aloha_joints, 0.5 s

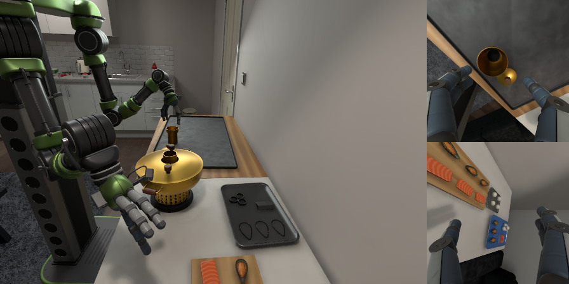R joints 40 18 111 4 -105 7, 554 -604 209, 67 -58 -46, 28 -38 88, 126, tips 0 -75 146, 12 74 147, -12 74 147. L joints 9 0 135 30 -102 148, 445 223 157, 1 -2 -100, 79 -61 2, 88, tips 0 53 146, 12 -52 147, -12 -51 147. Torso joints 647. Camera 664 -884 547, 2 91 -42, 100 0 4
[0.165, 0.001, 2.353, 0.522, -1.782, 2.590, 0.70, 0.000, 0.053, 0.146, 0.012, -0.052, 0.147, -0.012, -0.051, 0.147, 0.690, 0.308, 1.931, 0.069, -1.841, 0.122, 1.00, 0.000, -0.075, 0.146, 0.012, 0.074, 0.147, -0.012, 0.074, 0.147, 0.647]

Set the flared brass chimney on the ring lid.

[0.192, -0.024, 2.326, 0.499, -1.759, 2.555, 0.70, 0.000, 0.053, 0.146, 0.012, -0.051, 0.147, -0.012, -0.051, 0.147, 0.690, 0.307, 1.931, 0.068, -1.840, 0.122, 1.00, 0.000, -0.075, 0.146, 0.012, 0.074, 0.147, -0.012, 0.074, 0.147, 0.647]
